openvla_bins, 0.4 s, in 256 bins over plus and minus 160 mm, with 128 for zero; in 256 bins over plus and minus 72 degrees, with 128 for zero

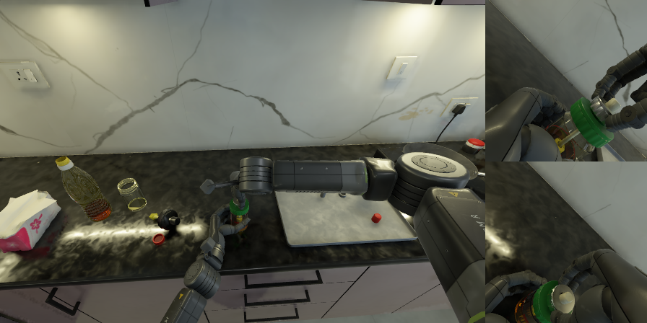R -10 118 621, 0 77 64, -23 -62 75, 31, tips 15 24 124, 24 70 125, 5 70 125, -10 42 56, -22 42 51. L -11 172 669, 78 -30 55, 62 51 -60, 51, tips 15 -12 124, 21 -78 125, 4 -79 125, -12 -80 121, -27 -88 110. Base. Head -3 40. Camera 625, 0 -77 -64

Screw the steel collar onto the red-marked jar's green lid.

127 128 128 128 178 170 42 128 128 128 128 128 128 128 128 128 128 128 128 128 128 128 127 128 128 128 128 128 97 128 128 128 128 128 128 128 128 128 128 128 128 128 128 128 128 128 128 128 128
